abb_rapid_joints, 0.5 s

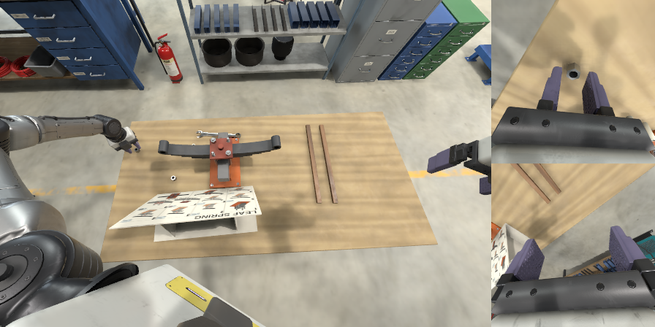R joints 115 54 -112 98 -76 87 -139, 530 -330 1237, 0 0 -100, 0 -100 0, 94. L joints 68 82 -121 76 102 -39 -129, 307 670 861, 0 0 -100, 88 -48 0, 32. Torso joints 471. Base. Camera 211 26 1595, 33 17 -93, 46 -89 0
T_ROB_R: MoveAbsJ [115.3,54.2,-112.4,98.5,-75.9,86.5,-139.0], vmax, fine, tool0;
T_ROB_R: g_MoveTo 94.0;
T_ROB_L: MoveAbsJ [68.4,81.8,-121.1,76.2,102.5,-38.6,-129.2], vmax, fine, tool0;
T_ROB_L: g_MoveTo 32.2;
Set_torso [471.2];
Set_base [0.0,0.0,0.0];

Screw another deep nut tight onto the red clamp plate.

T_ROB_L: MoveAbsJ [64.6,78.6,-121.2,72.8,105.9,-35.6,-131.1], vmax, fine, tool0;
Set_base [0.0,-0.1,0.0];
